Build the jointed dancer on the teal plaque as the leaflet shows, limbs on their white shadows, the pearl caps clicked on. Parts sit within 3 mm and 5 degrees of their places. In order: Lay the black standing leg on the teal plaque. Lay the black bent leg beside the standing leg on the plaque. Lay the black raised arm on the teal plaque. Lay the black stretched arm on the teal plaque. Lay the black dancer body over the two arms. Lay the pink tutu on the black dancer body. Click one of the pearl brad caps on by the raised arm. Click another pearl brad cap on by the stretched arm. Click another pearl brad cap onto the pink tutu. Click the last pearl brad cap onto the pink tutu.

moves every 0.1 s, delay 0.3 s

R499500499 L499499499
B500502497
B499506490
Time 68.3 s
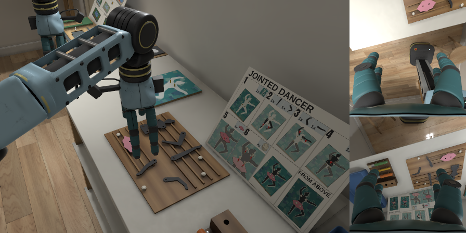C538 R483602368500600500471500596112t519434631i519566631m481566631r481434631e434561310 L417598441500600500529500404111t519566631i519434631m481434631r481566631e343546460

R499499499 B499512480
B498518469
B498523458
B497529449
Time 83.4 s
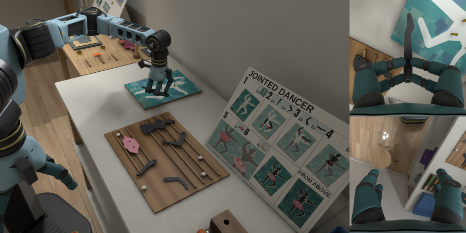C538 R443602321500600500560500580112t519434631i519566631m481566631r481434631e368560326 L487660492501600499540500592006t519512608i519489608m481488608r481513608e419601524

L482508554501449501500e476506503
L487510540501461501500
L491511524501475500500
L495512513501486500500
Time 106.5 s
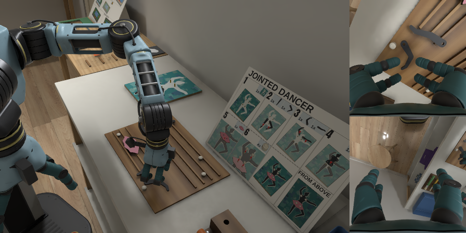C538 R443602321500600500560500580112t519434631i519566631m481566631r481434631e368560326 L491667391500600500528500596024t519520609i519480609m481480609r481520609e463590460

hold
hold
L499500500500501500500t500499499i500502499m500502499r500498499
L500501500500503500500t500497499i500505498m500504498r500496498
L500504500500504500500t500499499i500502499m500501499r500499499
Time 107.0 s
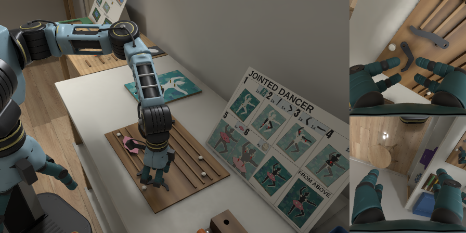C538 R443602321500600500560500580112t519434631i519566631m481566631r481434631e368560326 L491668391500600500529500596024t519520609i519480609m481480609r481520609e463591460

L501508500500505500500t500497499i500504498m500504499r500496499
L500512500500505500500t500500501i500501500m500500501r500500501
L500515500t500498499i500503499m500503499r500497499
L499516500t500500501i500498501m500499501r500501501
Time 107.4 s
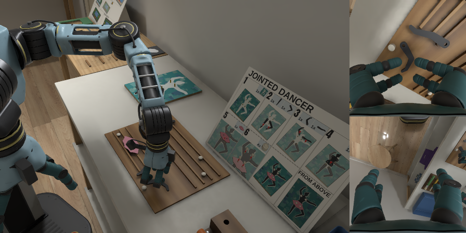C538 R443602321500600500560500580112t519434631i519566631m481566631r481434631e368560326 L491669391500600500531500595019t519519608i519483608m481482608r481518608e463591460

L499516500i500498502
L499513500t500501501
L499510500i500499501m500499501r500501501
L499506500
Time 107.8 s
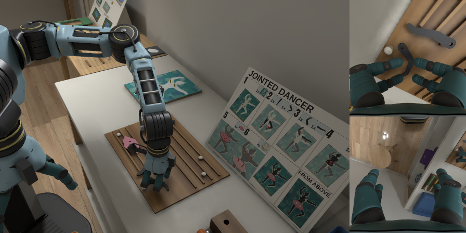C538 R443602321500600500560500580112t519434631i519566631m481566631r481434631e368560326 L491674391500600500535500594017t519517608i519484608m481484608r481517608e463593458

L499503500
hold
hold
Lt500495500i500505500m500505500r500495500
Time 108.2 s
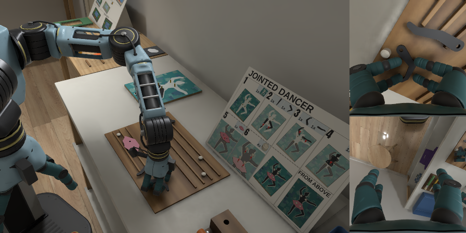C538 R443602321500600500560500580112t519434631i519566631m481566631r481434631e368560326 L491677391500600500535500594019t519518609i519482609m481483609r481518609e463595458

hold
Lt500495500m500505500r500495500
Lt500495500i500505500m500505500r500495500
Lt500501500i500499500m500500501r500495500
Lm500499500r500495500
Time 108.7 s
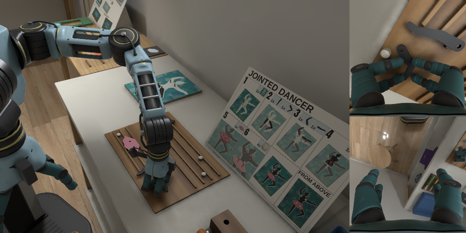C538 R443602321500600500560500580112t519434631i519566631m481566631r481434631e368560326 L491677391500600500535500594011t519514609i519486609m481486609r481514609e463595457

Lr500495500
Lr500498500
Lt500498499i500503498m500503498r500498498
Lt500497498i500505497m500505497r500497497
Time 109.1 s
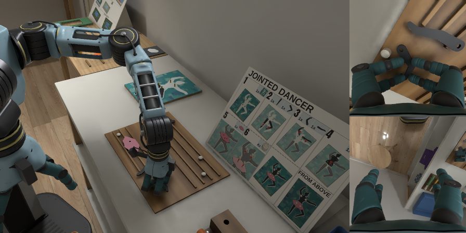C538 R443602321500600500560500580112t519434631i519566631m481566631r481434631e368560326 L491677391500600500535500594012t519514609i519486609m481487609r481508609e463595457

Li500505498
Lm500505497
Lt500497499i500505498m500506497r500496497
Li500506497r500495496
Lt500496498m500507496r500494496
Li500507495r500493495
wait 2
L499495501
L499489501
Re501502501 L499479502e500489503
L499471505499499500500e500484508
L500466514500497500500e499483518
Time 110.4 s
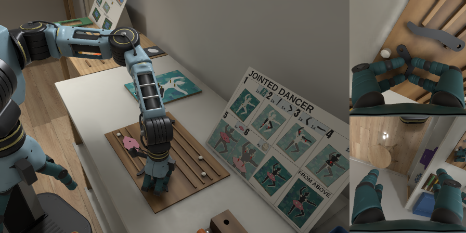C538 R443602321500600500560500580112t519434631i519566631m481566631r481434631e368560326 L491677391500600500535500594010t519513608i519487608m481487609r481508609e463595458

L501465526500494500500e498484529
L503469545500489500500e496486543
L504476562500486500500e492490556
L505484577500483501500e486496567
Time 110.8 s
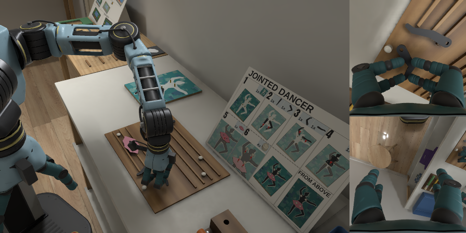C538 R443602321500600500560500580112t519434631i519566631m481566631r481434631e368560326 L491670393500600500534500594010t519513608i519487608m481487609r481508609e463591460

L506492588501482501500
L506497594501482501500
L506499596501481501500
L506500597501481501500
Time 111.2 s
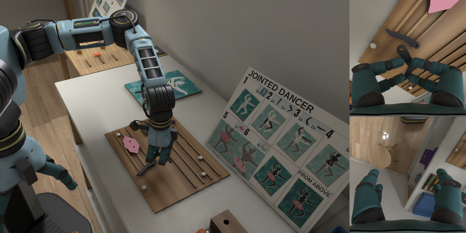C538 R443602321500600500560500580112t519434631i519566631m481566631r481434631e368560326 L493662408501600499522501598010t519513608i519487608m481487609r481508609e461587476

L506500597501481501500
L506500597501481500500
L506500598501481500500
L507500598501481500500
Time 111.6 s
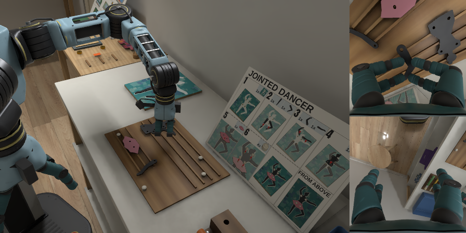C538 R443602321500600500560500580112t519434631i519566631m481566631r481434631e368560326 L495661437501600499503501600010t519513608i519487608m481487609r481508609e451591499

L506500598502481500500e459517530
L506500599502481500500e465516523
L506500598502481500500
L506500599501481501500
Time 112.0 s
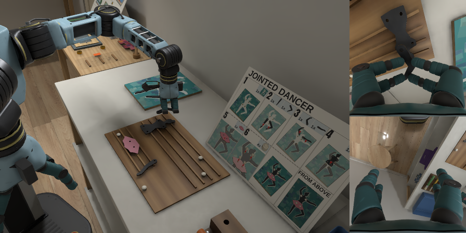C538 R443602321500600500560500580112t519434631i519566631m481566631r481434631e368560326 L497661466501600498483502599010t519513608i519487608m481487609r481508609e437597514

L506500598501481501500
L506500598501480500500e493504504
L506501596502480500500e499502500
L505503590502481499500
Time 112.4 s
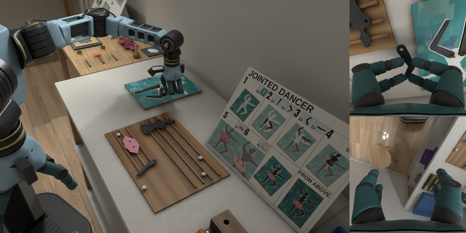C538 R443602321500600500560500580112t519434631i519566631m481566631r481434631e368560326 L499661495500600499464501593010t519513608i519487608m481487609r481508609e427601521

L504504581502483500500
L503506564502486499500
L502507548502489499500
L501509530502493499500
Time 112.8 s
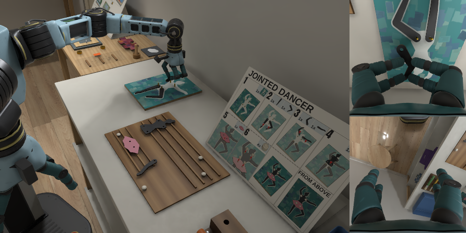C538 R443602321500600500560500580112t519434631i519566631m481566631r481434631e368561326 L502662524500600498446501584010t519513608i519487608m481487609r481508609e425602521

L500509517
L499510508
L499510503
L499509501
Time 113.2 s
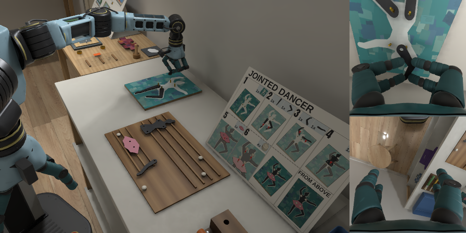C538 R443602321500600500560500580112t519434631i519566631m481566631r481434631e368561326 L503664541500600499436501577010t519513608i519487608m481487609r481508609e429600519

L499508500
L498505500
L498504500
hold
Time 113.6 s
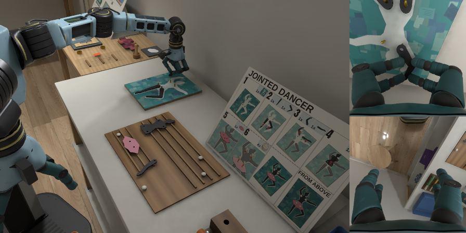C538 R443602321500600500560500580112t519434631i519566631m481566631r481434631e368561326 L503667543500600500435500576010t519513608i519487608m481487609r481508609e431600518

hold
hold
hold
hold
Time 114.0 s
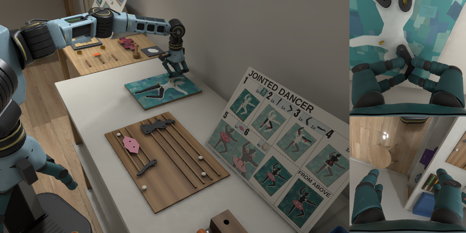C538 R443602321500600500560500580112t519434631i519566631m481566631r481434631e368561326 L503669543500600500435500576010t519513608i519487608m481487609r481508609e431600518

hold
hold
L499498499
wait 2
L498500499500499500500
L498502499500497500500
L497503499500495500500
L498503499
L498503499500496500500
L498504499
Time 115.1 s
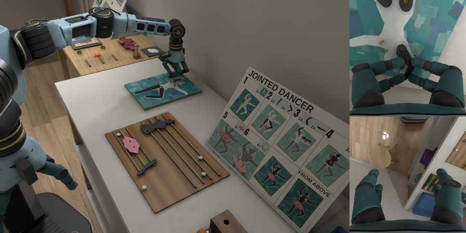C538 R443602321500600500560500580112t519434631i519566631m481566631r481434631e368561326 L503670543500600500434500575010t519513608i519487608m481487609r481508609e431600518

L498505499
L498506499
L498507500
L498507500
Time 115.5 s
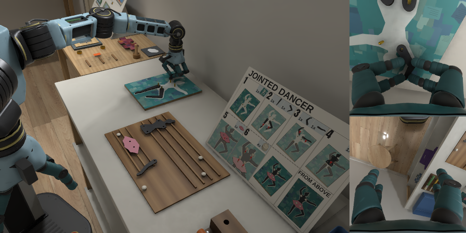C538 R443602321500600500560500580112t519434631i519566631m481566631r481434631e368561326 L503671543500600500431500572010t519513608i519487608m481487609r481508609e431600518

L498508500
L498508500
L498506500
hold
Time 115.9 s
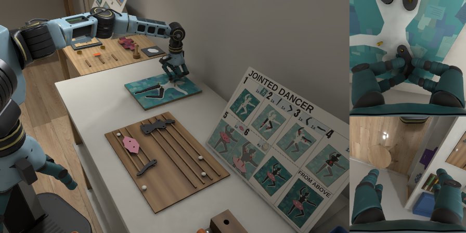C538 R443602321500600500560500580112t519434631i519566631m481566631r481434631e368561326 L503673542500600500430500572010t519514609i519487607m481488609r481509609e432600517

hold
hold
hold
L498499499t500498499i500503499m500504498r500496498
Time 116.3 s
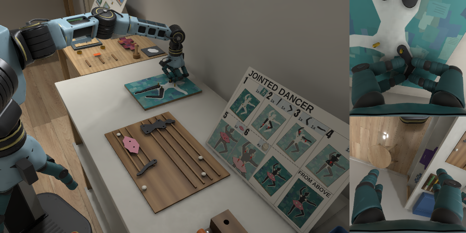C538 R443602321500600500560500580112t519434631i519566631m481566631r481434631e368561326 L503675543500600500430500572010t519514609i519487608m481488609r481509609e433600517

Lt500500501i500500499m500500499r500500501
L498498499t500502500i500498500m500498500r500502500
Lt500505500i500496500m500495500r500505500
L498497499t500505500i500495500m500495500r500505500
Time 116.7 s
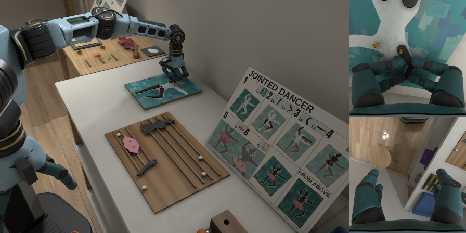C538 R443602321500600500560500580112t519434631i519566631m481566631r481434631e368561326 L503675543500600500430500572010t519513609i519487608m481488609r481509609e433600517

L499496499t500503500i500497500m500496500r500508500
L499492499i500498501
L498488499
L498481498500501499500m500499500
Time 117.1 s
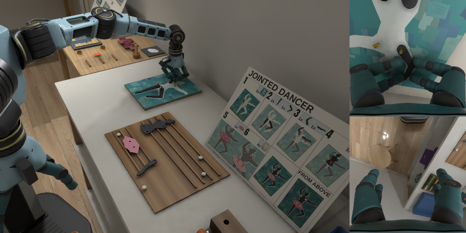C538 R443602321500600500560500580112t519434631i519566631m481566631r481434631e368561326 L502675543500600500430500572017t519518609i519484608m481484609r481512609e433600517

L497474495500504499500
L496469486500511500500
L494467474500520500500
L491471457500532500500
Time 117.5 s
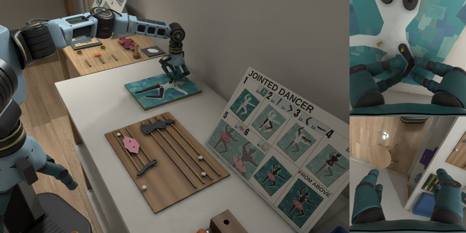C538 R443602321500600500560500580112t519434631i519566631m481566631r481434631e368561326 L503672542500600500431500572020t519519609i519482609m481482609r481518609e432600518

L489476441500542500500
L486484426500550500500
L484491416500554501500
L483496410499557501500e500500500
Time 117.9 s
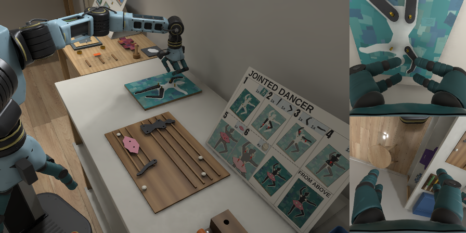C538 R443602321500600500560500580112t519434631i519566631m481566631r481434631e368561326 L502664536501600500444500583020t519519609i519482609m481481609r481518609e426600521

L483499407499557501500e506500497
L483499406499558501500e515498493
L482499405499558501500e520497490
L482499405499558501500
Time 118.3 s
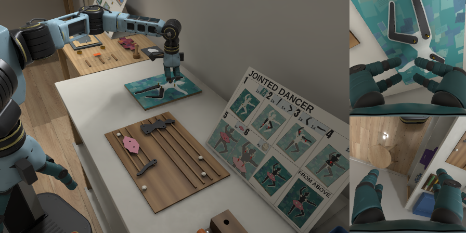C538 R443602321500600500560500580112t519434631i519566631m481566631r481434631e368561326 L498660513501600501493499600020t519519609i519482609m481481609r481518609e422600523

L481500405499558501500
L482500405499558501500
L481500405499558501500
L482500405499558501500
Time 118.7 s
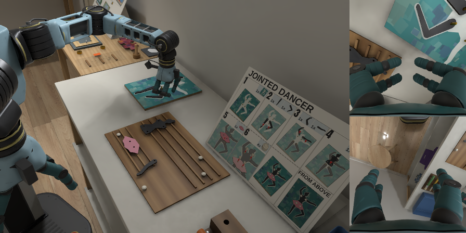C538 R443602321500600500560500580112t519434631i519566631m481566631r481434631e368560326 L494660485501600501551499586020t519519609i519482609m481481609r481518609e427599521

L481500405499558501500
L481500405499558501500
L482501406499558501500e545487438
L482504410499557501500e540487436
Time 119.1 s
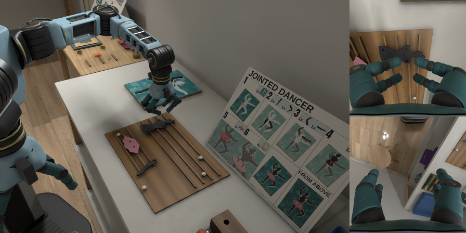C538 R443602321500600500560500580112t519434631i519566631m481566631r481434631e368560326 L490660456500600501591499542020t519519609i519482609m481481609r481518609e439595512

L484507416499555500500
L486510431499548500500
L488512446499539500500
L491513464499527500500
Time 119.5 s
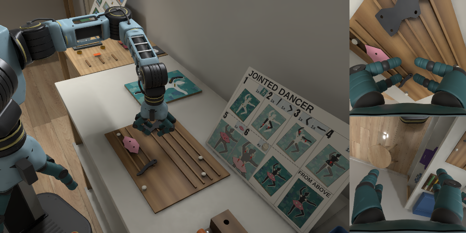C538 R443602321500600500560500580112t519434631i519566631m481566631r481434631e368560326 L486660428499600501598501483020t519519609i519482609m481481609r481518609e453592496

L494513478499517500500
L496511489
L498508496
L499504498499501499500
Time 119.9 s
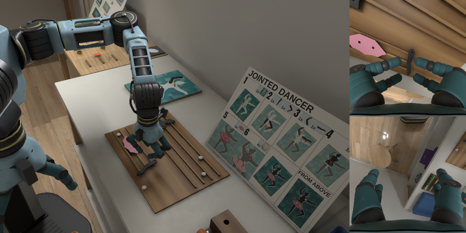C538 R443602321500600500560500580112t519434631i519566631m481566631r481434631e368560326 L483663409499600501581501442020t519519609i519482609m481481609r481518609e460591480

L499502500
hold
hold
hold
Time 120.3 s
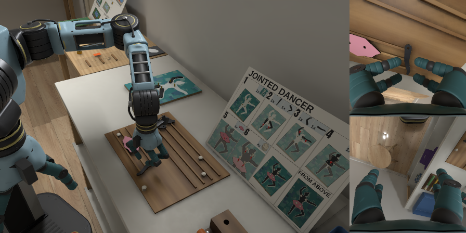C538 R443602321500600500560500580112t519434631i519566631m481566631r481434631e368560326 L482666407499600501577501436020t519519609i519482609m481481609r481518609e461592477

hold
hold
L498500500
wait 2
L498503500
L499507500
L499512500500501500500
L499515500
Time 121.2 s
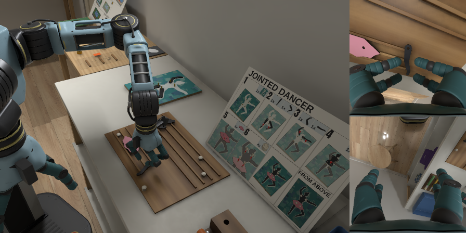C538 R443602321500600500560500580112t519434631i519566631m481566631r481434631e368560326 L482667407500600500577500436020t519519609i519482609m481481609r481518609e461592478

L498516500
L498516500
L498514500
L499511500
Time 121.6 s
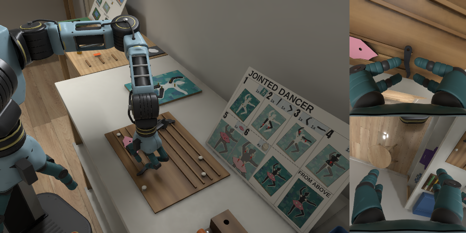C538 R443602321500600500560500580112t519434631i519566631m481566631r481434631e368560326 L482670407500600500576500435020t519519609i519482609m481481609r481518609e461593477

hold
hold
hold
hold
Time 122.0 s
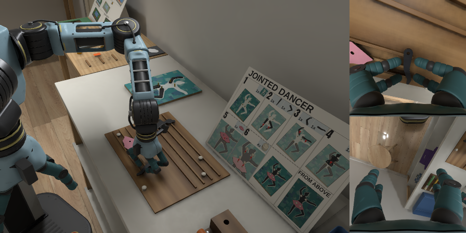C538 R443602321500600500560500580112t519434631i519566631m481566631r481434631e368560326 L482675407500600500576500435020t519519609i519482609m481481609r481518609e461595476

Lt500495500i500505500m500505500r500495499
hold
Lt500495500r500495499
Lt500495500i500504500m500505500r500495500
Lt500500501i500504500m500505500r500495500
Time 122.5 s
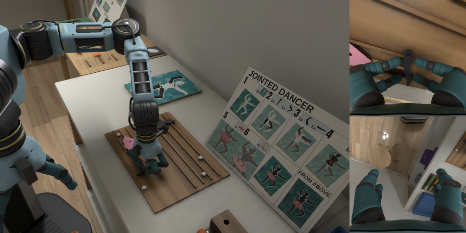C538 R443602321500600500560500580112t519434631i519566631m481566631r481434631e368560326 L482675407500600500576500435018t519517609i519483609m481482609r481517609e461595476

Lt500501500i500504501r500495501
Li500499500m500505500r500498500
Lt500497498i500501499m500501499r500499499
Lt500495498i500503498m500502498r500497497
